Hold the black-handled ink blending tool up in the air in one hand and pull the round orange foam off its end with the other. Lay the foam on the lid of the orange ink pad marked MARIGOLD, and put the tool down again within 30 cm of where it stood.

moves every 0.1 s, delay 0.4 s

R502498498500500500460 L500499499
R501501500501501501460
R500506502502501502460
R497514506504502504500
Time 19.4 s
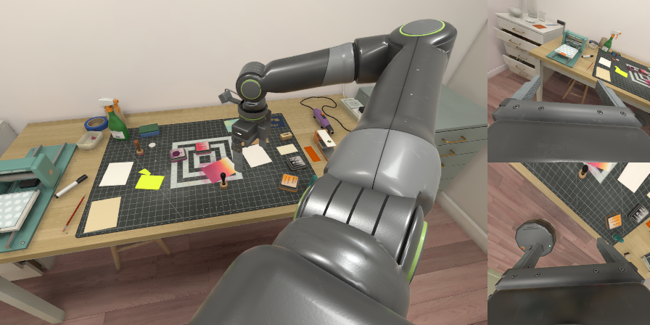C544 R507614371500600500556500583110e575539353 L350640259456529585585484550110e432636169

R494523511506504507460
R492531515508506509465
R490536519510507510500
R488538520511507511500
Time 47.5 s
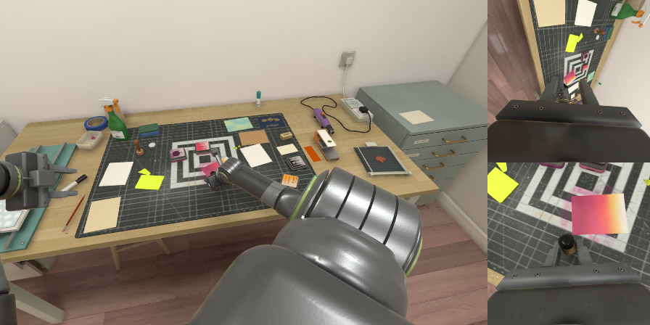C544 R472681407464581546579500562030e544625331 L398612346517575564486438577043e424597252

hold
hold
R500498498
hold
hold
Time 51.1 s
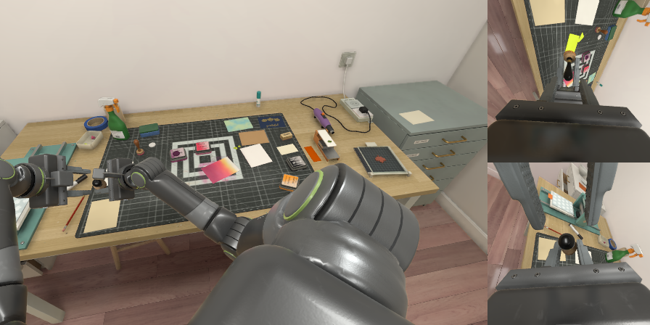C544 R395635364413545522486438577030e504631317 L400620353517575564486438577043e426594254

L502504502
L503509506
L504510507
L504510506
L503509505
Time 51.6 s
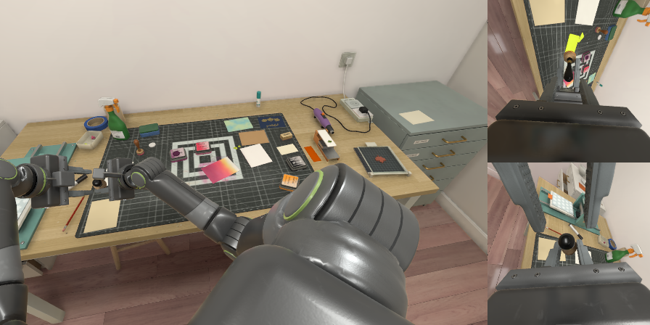C544 R395635364413545522487438577030e504631317 L400620353517575564486438577043e426594255

L502505503
hold
hold
L501499497501499501460
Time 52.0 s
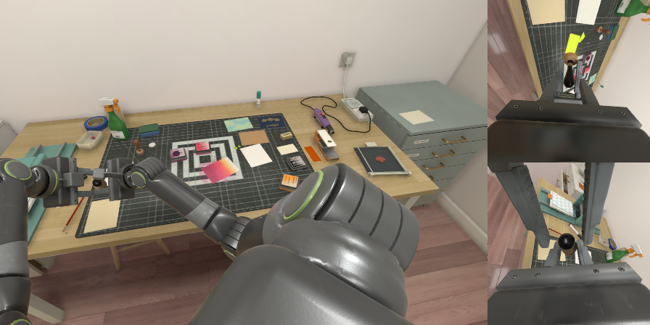C544 R395635364414545522487438577030e504631317 L401626357517575563486438577043e426591256

L502499497500499501460
L502499497500500500460
L501498497500500500460
R500499498 L500499497500500500473
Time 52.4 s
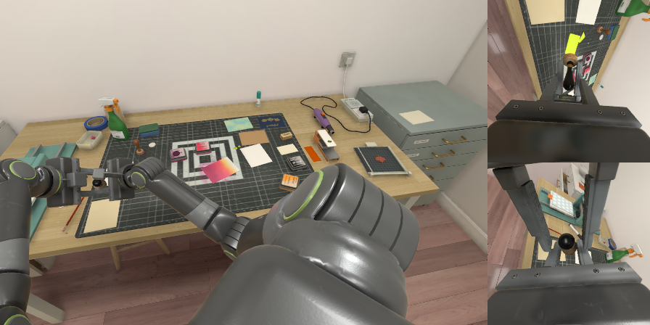C544 R395635364414545522487438577030e504631317 L401627358516575564486438577043e425589257

hold
hold
hold
hold
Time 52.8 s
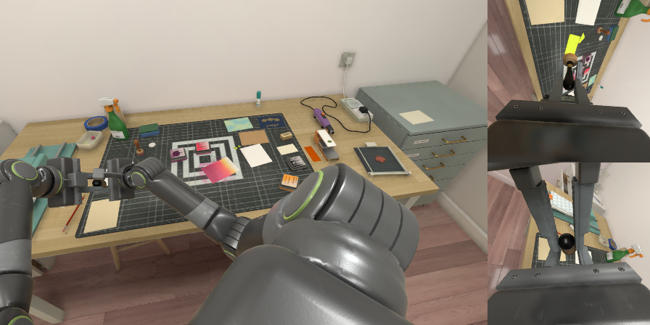C544 R395635364413545521487438577030e504631317 L402627358516575564486438577021e426590257

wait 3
L502499497
hold
hold
R501498499500500500516
hold
hold
R500499498 L501499496
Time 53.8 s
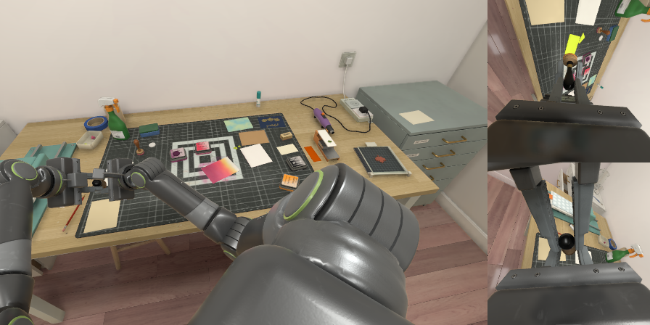C544 R395635364413545522487438577030e504631317 L402627358516575564486438577021e426590257

hold
hold
R503498498
R507495497
R514491495
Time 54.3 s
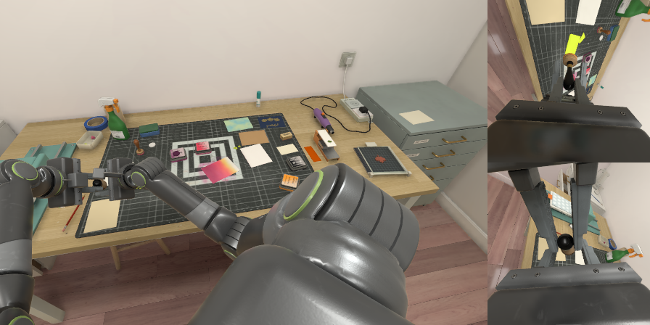C544 R395635364413545522487438577046e504631317 L402627358516575564486438577021e426590257

R523487493
R530484494500497500500 L503497497501501499500
R533480497499492501500 L505495497503502498500
R532480502499488502500 L509493496505504496500
